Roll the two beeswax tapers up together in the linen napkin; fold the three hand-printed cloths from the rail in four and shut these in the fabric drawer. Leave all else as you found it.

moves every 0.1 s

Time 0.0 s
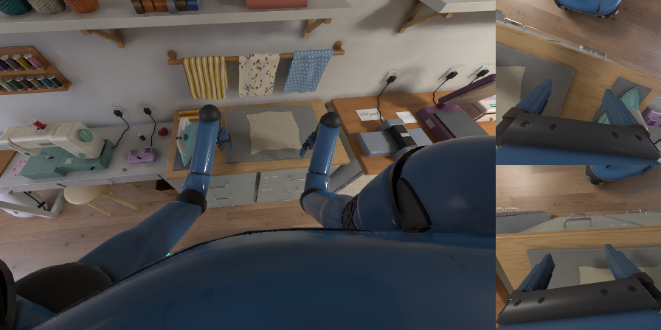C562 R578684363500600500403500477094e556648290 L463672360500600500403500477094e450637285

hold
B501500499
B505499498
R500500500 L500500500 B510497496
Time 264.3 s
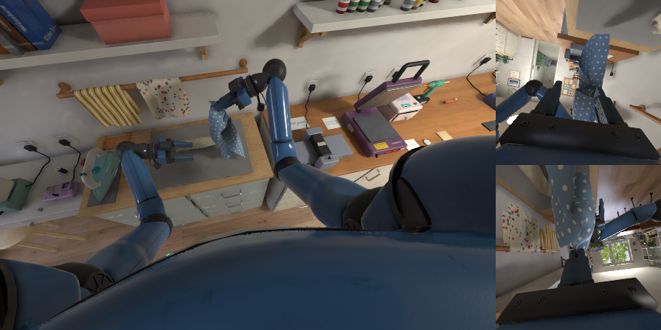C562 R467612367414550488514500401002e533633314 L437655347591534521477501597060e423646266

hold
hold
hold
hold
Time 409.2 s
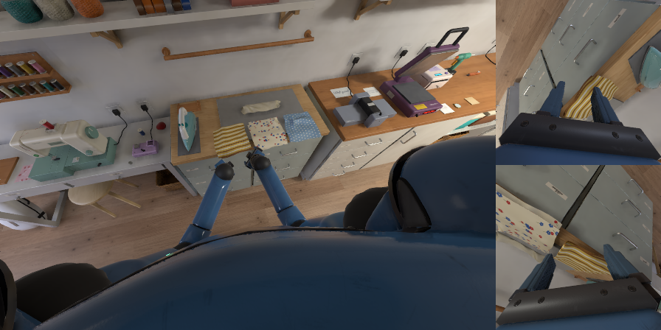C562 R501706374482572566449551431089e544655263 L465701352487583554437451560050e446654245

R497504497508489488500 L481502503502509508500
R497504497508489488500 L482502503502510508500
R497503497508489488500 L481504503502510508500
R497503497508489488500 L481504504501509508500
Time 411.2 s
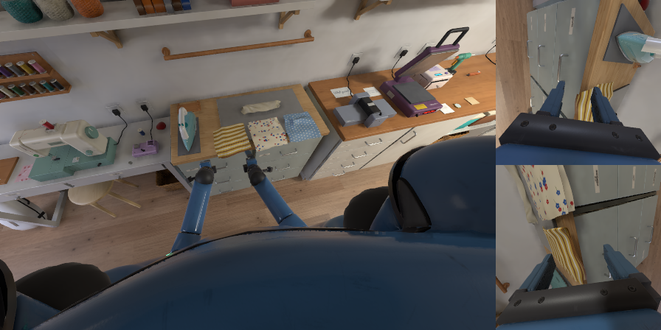C562 R497711371481558579513582444089e546655257 L442706357485575565483433572050e442655239

hold
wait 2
R500499499 L500501500
L500502500
Re501505499 L500503500e500505500
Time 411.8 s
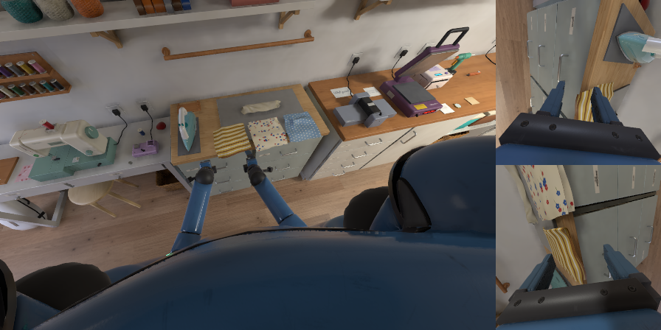C562 R498711371481558579513582444089e546655257 L442706357485575565482433572050e442655240

L500505500e500507500
Re501507498 L500506499e500507500
Re501507498 L500506500e500507500
Re501509498 L500508500e500509500
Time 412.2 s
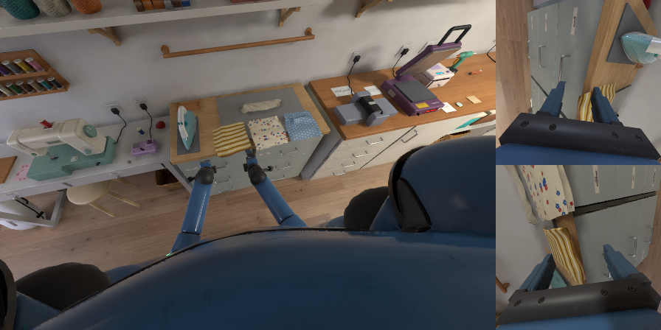C562 R498707371481558579513582444089e547655256 L442706357485575565483433572050e442655239

Re501510498 L500509500e500510500
Re501511498 L500510500e500511500
Re501512498 L500511500e500512500
Re501513498 L500513500e500513500
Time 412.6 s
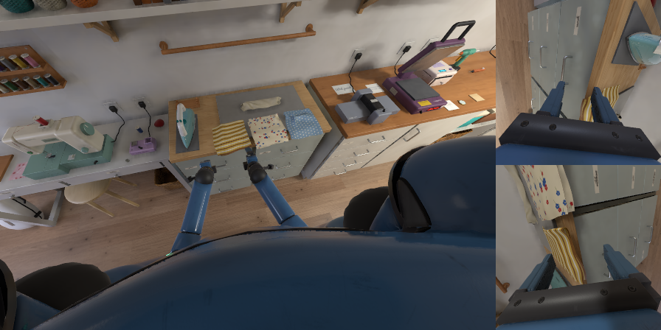C562 R498702371481558579513582444089e547655255 L442706357485575565483433572050e442655239

Re501514498 L500514500e500514500
R500499500e501515498 L500514500e500515500
Re501516498 L500515500e500516500
Re501516499 L500516499e500517500
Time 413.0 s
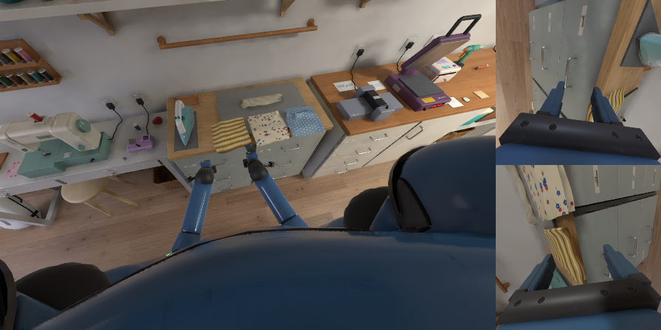C562 R498696371481558579513582444089e548655255 L442706357485575565483433572050e442655240

Re500517499 L500517499e500517500
Re500518500 L500518500e500518500
Re500519500 L500519500e500519500
Re500520500 L500519500e500520500
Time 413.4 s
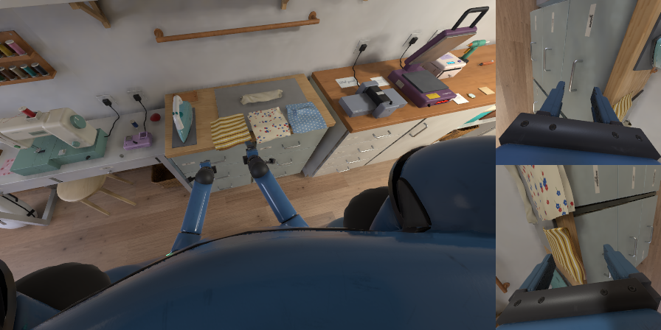C562 R498688371481558579513582444089e548655254 L442706357485575565483433572050e442655239

Re499520501 L500520500e500520500
Re499520502 L500520500e500520500
Re499520502 L500521500e500520500
Re499520502 L500521500e500520500
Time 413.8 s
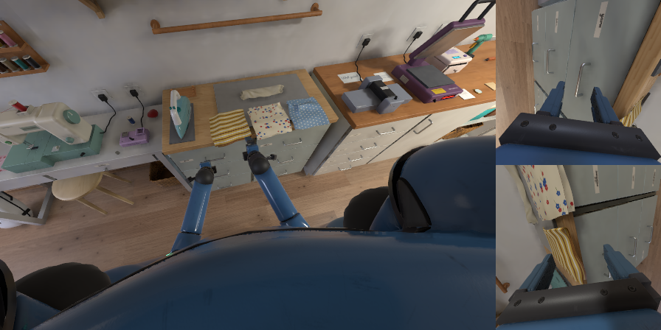C562 R498680371481558579513582444089e547656255 L442706357485575565483433572050e442656239

Re498520503 L501522500e500520500
Re498520504 L501522500e500520500
R500499501e498520504 L500521500e500520500
Re497520505 L499521500e500520500
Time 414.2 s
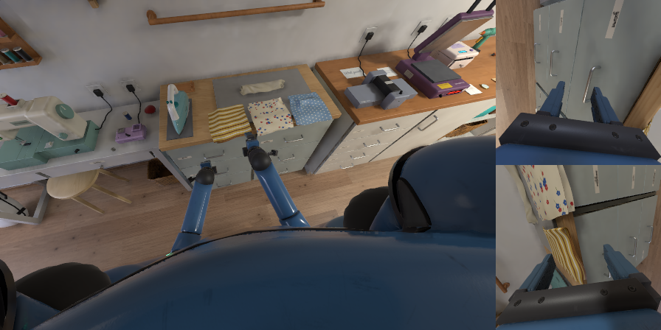C562 R498669371481558579513582444089e546655257 L443707357485574565483433572050e442655240

Re497520505 L500521499e500520500
Re497520505 L500519499e500520500
Re497520506 L500519500e500520500
Re496520506 L500520500e500520500
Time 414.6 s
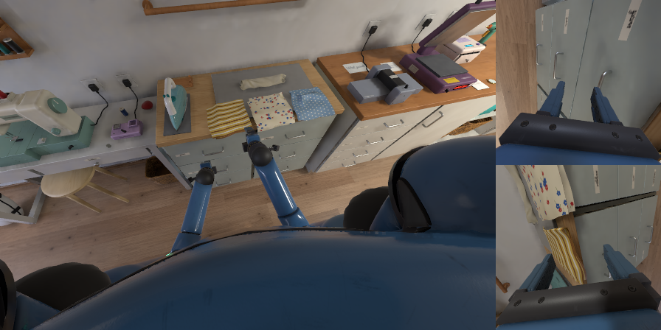C562 R498662371481558579513582444089e545656259 L443707357485574565483433572050e442656240

Re496520507 L500519500e500520500
Re496520507 L500519500e500520500
Re496519508 L500520500e500520500
Re495519508 L500520500e500520500
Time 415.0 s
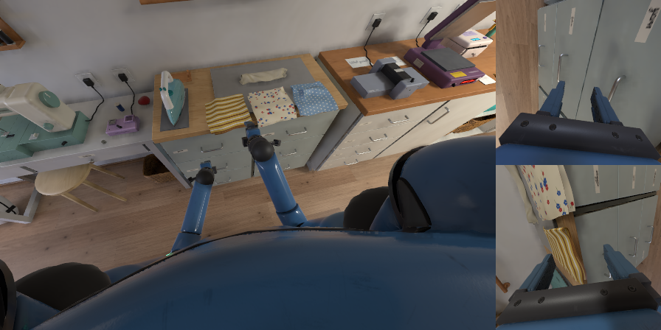C562 R498653371481558579513582444089e543656262 L443707357485575565483433572050e442656240

Re495519509 L500519500e500520500
Re495519510 L500519500e500520500
Re494519510 L500520500e500520500
Re494518511 L500520500e500520500
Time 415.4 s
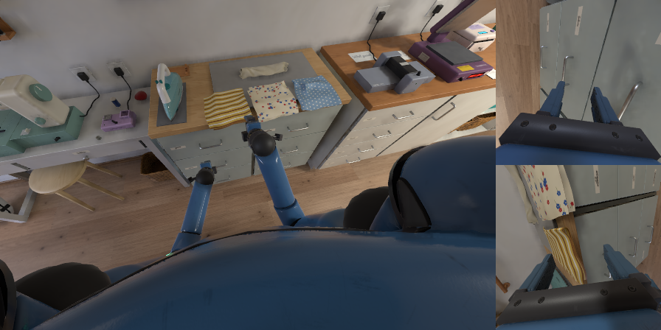C562 R498643371481558579513582444089e541654267 L443707357485575565483433572050e442655240

Re494518511 L500519500e500520500
R499500500e494518511 L500518500e500520500
Re493517512 L500518499e500520500
Re493517513 L500518499e500520499
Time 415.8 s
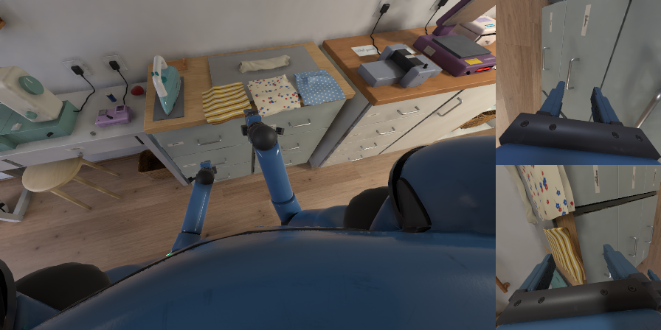C562 R497634371481558580513582444089e538653272 L442707357485575565482433572050e442655240

Re493517513 L500517500e500520500
Re493516513 L500516500e500519500
Re493514513 L500514500e500518500
Re494512511 L500513500e500516500
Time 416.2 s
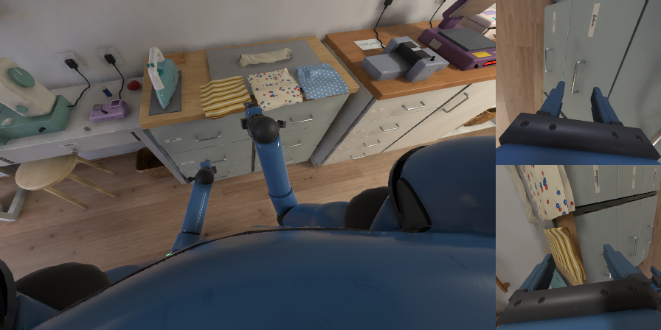C562 R497626371481558579513582444089e534652278 L442706357485575565483433572050e442656239

Re495510509 L500513500e500513500
Re495509509 L500512500e500512500
Re496508508 L500510500e500511500
R500501500e497508507 L500509500e500510500
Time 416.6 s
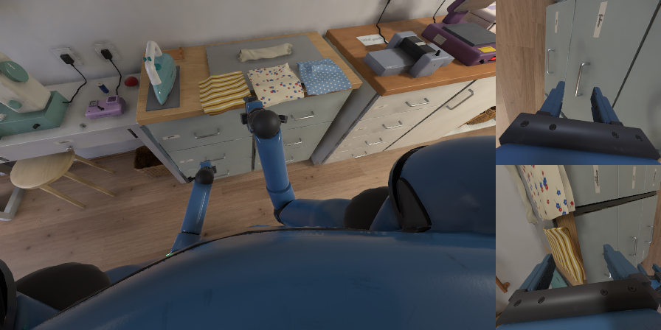C562 R497620371481558579513582444089e532650283 L442706357485575565483433572050e442655239

Re497507506 L500509500e500509500
L500508500e500508500
L500506500e500506500
L500504500e500505500
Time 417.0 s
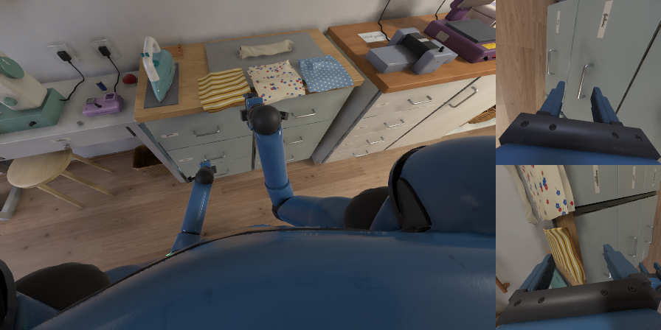C562 R497616371481558579513582444089e530649285 L442706357485575565483433572050e442655239

L500503500e500503500
L500503500e500502500
hold
hold
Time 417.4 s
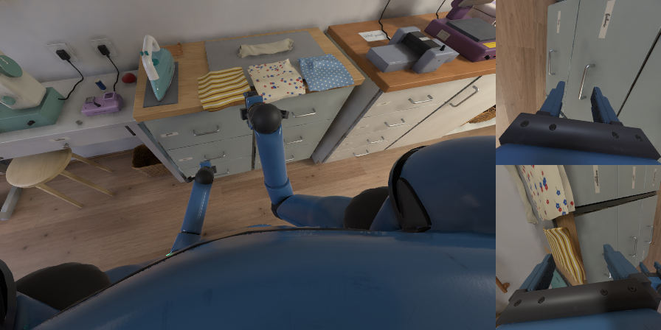C562 R497615371481558579513582444089e530648286 L442706357485575565483433572050e442655239

L501503504502500501482
L501507508503500501500
L500511512504500501500
L499513516506500501500
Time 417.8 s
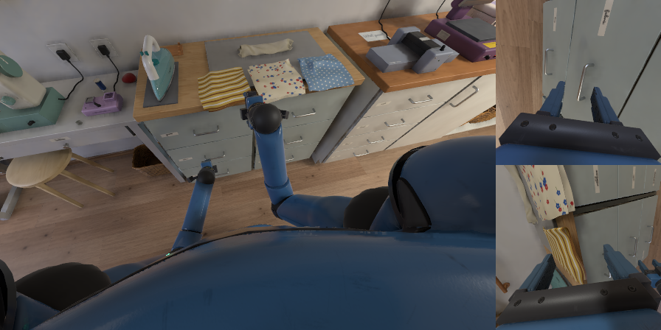C562 R497615371481558579513582444089e530648286 L443708359484572567483431570050e443654242

L498514518507500502500
L498514519507500502500
L498515519507500502500
L497514520507500502500
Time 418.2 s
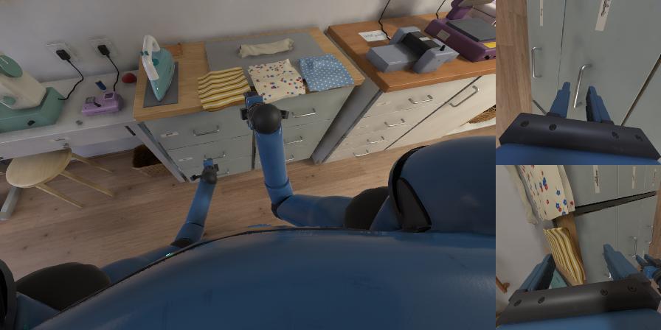C562 R497615371481558579513582444089e530648286 L442715369482563575486423562032e444653249

L496514520505500501500
L496514519503500501500
L496512516
L497510514
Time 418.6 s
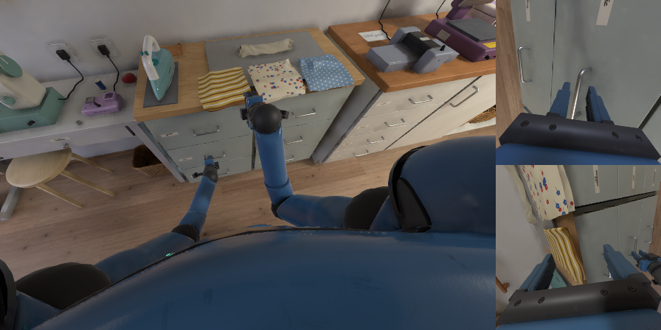C562 R497615371481558579513582444089e530648286 L440721377481559579487419557032e444650260

L498508511
L498506508
hold
hold
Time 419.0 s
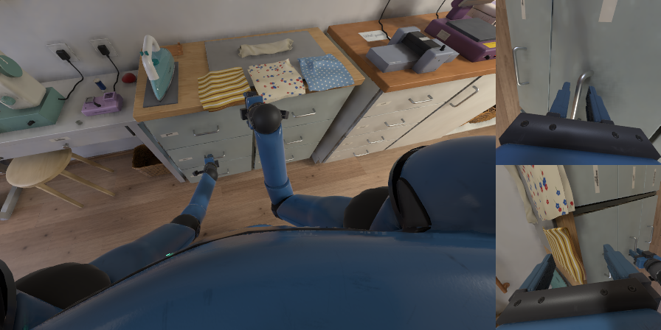C562 R497616371481558579513582444089e530648286 L439724381481559579487419557032e445648267

hold
hold
L500500500500500500468
hold
hold
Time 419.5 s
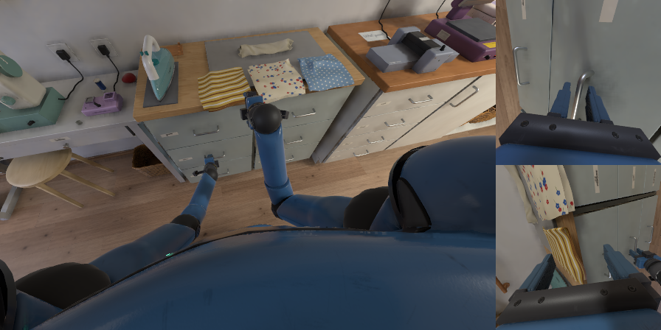C562 R497616371481558579513582444089e530648286 L439724381481559578487419557023e445648267

hold
hold
hold
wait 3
L501499498
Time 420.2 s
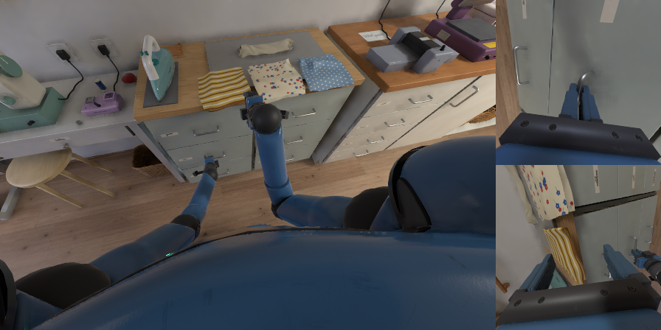C562 R497616371481558579513582444089e530648286 L439724381481559578486419557010e445648267

L501499496
L502499494
R501499498501500500500 L502499492
L502499491
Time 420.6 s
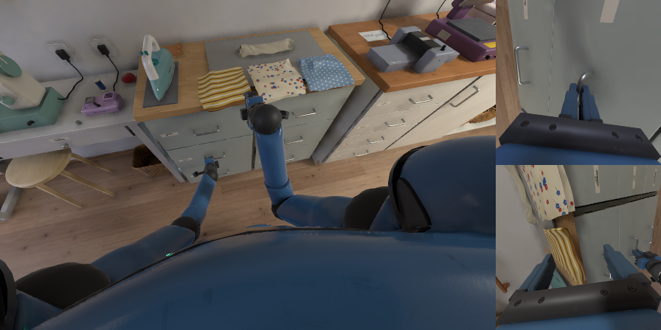C562 R498616371481557580513582444089e530648285 L440724379481559578486419557010e445649265

L502499491
hold
hold
hold
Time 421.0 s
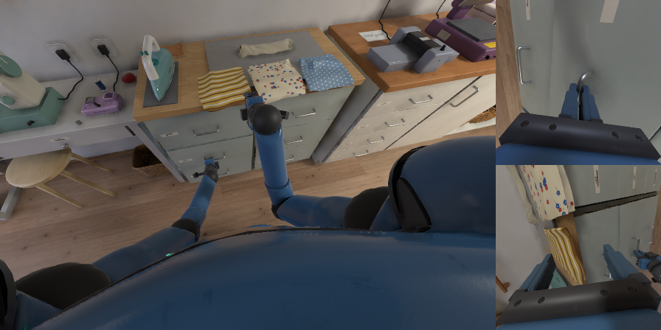C562 R498616371481557580513582444089e530649285 L440724378481559578486419557010e445649263

L502499493
L503500489
L504500484
L505500479
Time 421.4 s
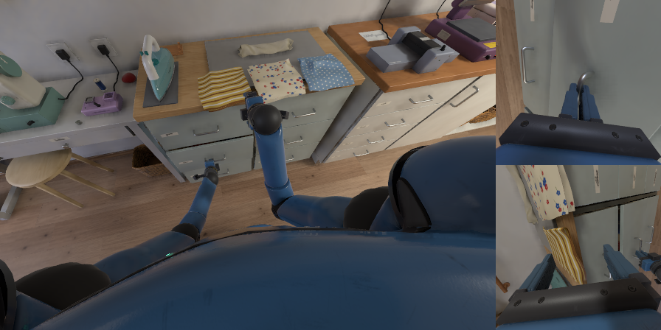C562 R498616371481557580513582444089e530649285 L441724375481559579486419557010e445650259

L505500476
L506500475
L506500475
L506500475
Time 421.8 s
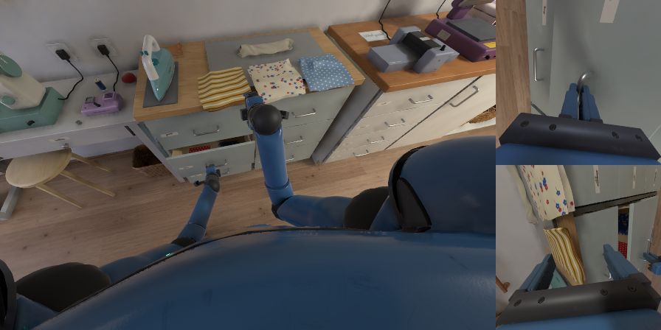C562 R498616371481557580513582444089e530649285 L443724365481559579486419557010e444653249

L506500475
L506500474
L506500474
L506500474
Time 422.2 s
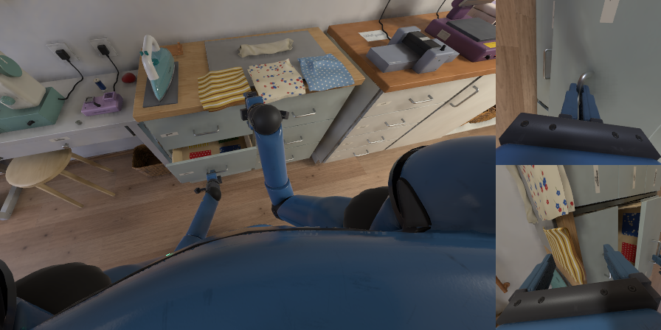C562 R498616371481557580513582444089e530649285 L445724356480559579486419557010e443655239

L505500475
L505500474
L506500474
L506500474
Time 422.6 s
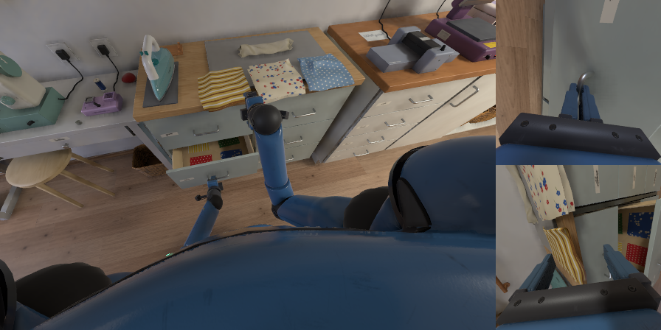C562 R498616371481557580513582444089e530649285 L447724346480559579486419557010e441655230

L505500474
L505500474
L505500475
L504500478
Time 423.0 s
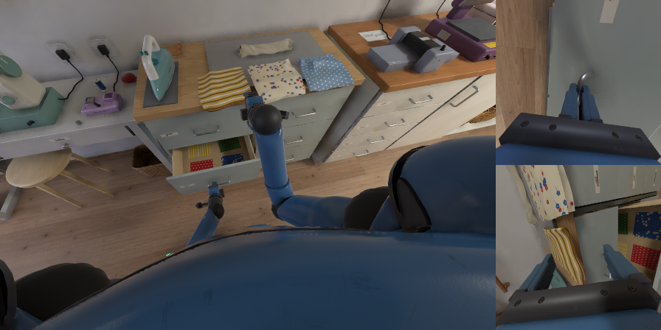C562 R498616371481557580513582444089e530649285 L450724336480559579486419557010e439654223

L503500482
L502500485
L502500489
hold
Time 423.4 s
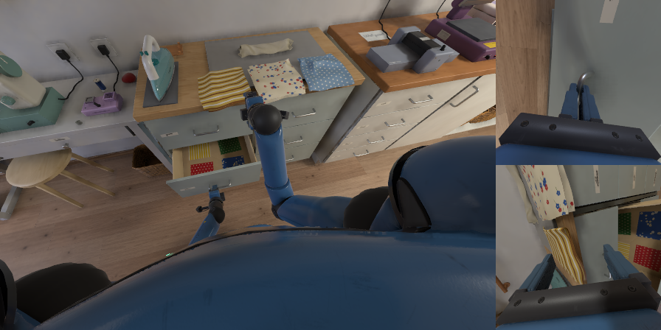C562 R498616371481557580513582444089e530649285 L451724332480559579486419557010e437654219

L500500495
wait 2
L500500494
L501500492
L501500490499502500500
L501500489
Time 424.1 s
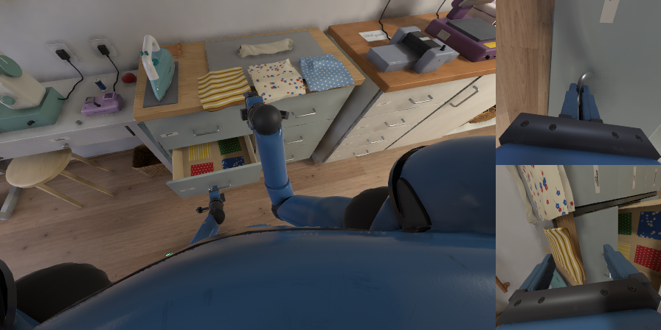C562 R498616371481557580513582444089e530649285 L451724331481559578486419557010e436654218

L501500489
L501500490499502500500
L501500490
L501500489
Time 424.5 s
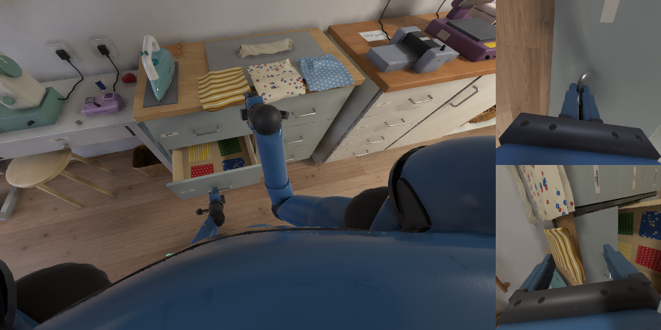C562 R498616371481557580513582444089e530649285 L452724329481559578486420558010e435653216

L501500489
L501500490
L501500490
L501500490
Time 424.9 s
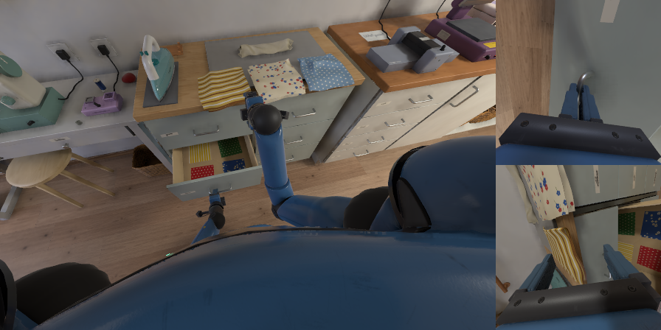C562 R498616371481557580513582444089e530649285 L452724326481559578486420558010e434653215

L501500489
L501500489
L501500489498502500500
L501500490
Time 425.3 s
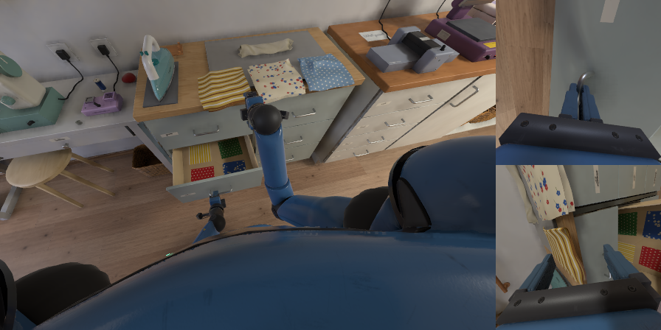C562 R498616371481557580513582444089e530649285 L453724324482560578486420558010e433653213

L501500490499501501500
L501500490
L500500490499501501500
L500500490
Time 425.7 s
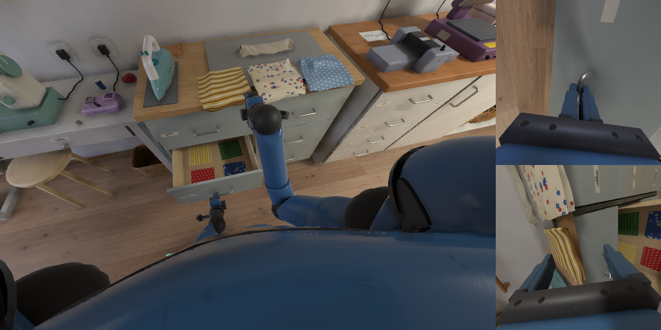C562 R498616371481557580513582444089e530649285 L454724321482560578485420559010e432652212

L501500489
L501500489
L500500490
L500500490498501501500
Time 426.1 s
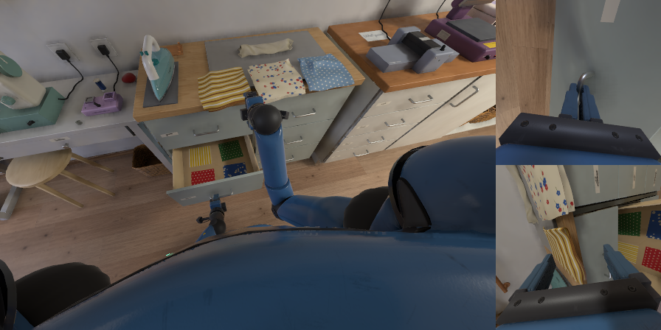C562 R498616371481557580513582444089e530649285 L454724319482561578485420559010e430652211

L501500489
L501500489498501501500
L500500489497501501500
L500500490
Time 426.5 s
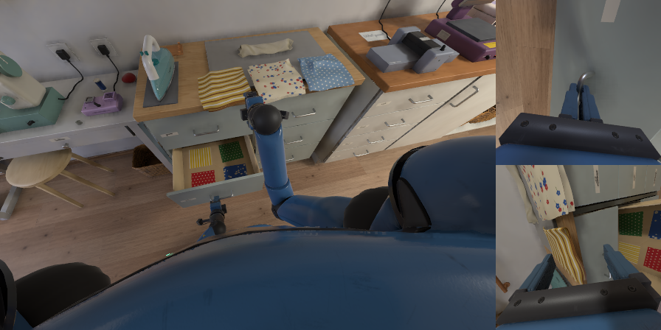C562 R498616371481557580513582444089e530649285 L455724316483562577485421560010e429651210

L500500490498501501500
L500500489497501501500
L500500489
L500500489497500501500
